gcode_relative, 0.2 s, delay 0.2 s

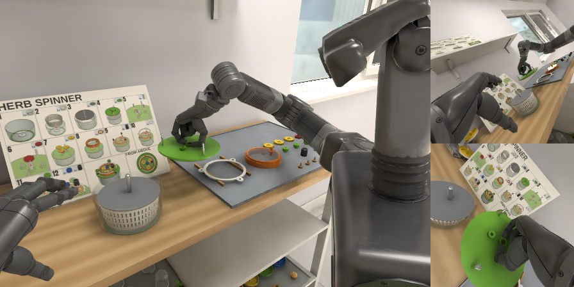R 489 -273 138, 0 0 -100, 99 -12 0, 9, tips 18 30 107, 18 63 108, 7 45 62, -10 43 56, -22 42 51. L 504 157 181, 15 -75 -64, -12 63 -76, 96, tips 15 12 123, 21 -106 124, 4 -106 125, -13 -107 122, -28 -104 102. Base. Camera 182 385 467, 30 -86 -40, -94 -34 2

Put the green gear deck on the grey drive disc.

T1 G91 G1 X20.0 Y41.5 Z0.6 A0.0 B0.0 C0.0 S0.0
T2 G91 G1 X0.0 Y0.4 Z0.0
